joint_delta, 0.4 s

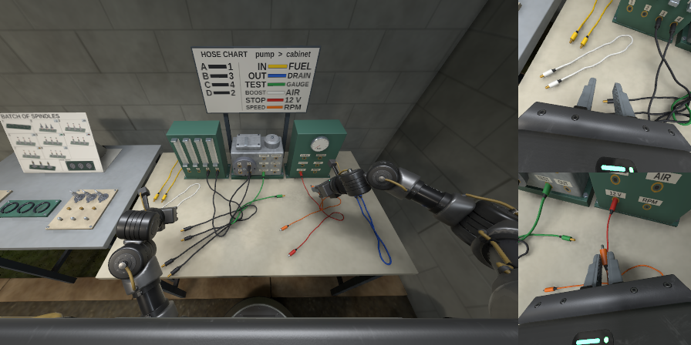R joints 51 48 -65 102 -50 -30 89, 583 -250 108, 49 30 -82, 51 -86 -1, 11. L joints -1 -10 26 134 -31 -90 11, 452 342 140, 62 18 -77, 18 -98 -8, 31. Torso joints 873. Base. Head 0 48. Camera 129 0 718, 67 0 -74, 0 -100 0

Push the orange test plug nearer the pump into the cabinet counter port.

R492445509396534410571489 B500500500
